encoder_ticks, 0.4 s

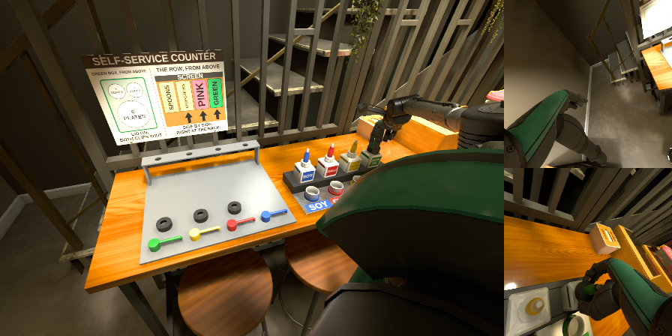R joints 73 97 -93 47 90 -42 25, 236 -875 112, -1 0 -100, 37 -93 0, 35, tips 14 21 124, 24 71 125, 7 72 125, -10 40 64, -21 39 57. L joints 22 118 24 99 117 -92 19, 325 375 537, 0 0 -100, -100 0 0, 96, tips 15 12 123, 21 -106 124, 4 -106 125, -13 -107 122, -28 -104 102. Torso joints 399. Base. Head -45 36. Camera 66 -62 524, 57 -57 -59, -71 -71 1
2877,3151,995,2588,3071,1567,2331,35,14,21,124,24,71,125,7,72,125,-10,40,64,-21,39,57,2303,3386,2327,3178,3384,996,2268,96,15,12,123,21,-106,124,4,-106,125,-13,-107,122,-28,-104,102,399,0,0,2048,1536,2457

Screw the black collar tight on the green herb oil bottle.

2848,3065,1071,2543,2806,1365,2805,35,14,20,124,24,72,125,6,72,125,-10,40,64,-21,39,57,2304,3385,2326,3178,3384,995,2268,96,15,12,123,21,-106,124,4,-106,125,-13,-107,122,-28,-104,102,399,0,0,2048,1537,2457
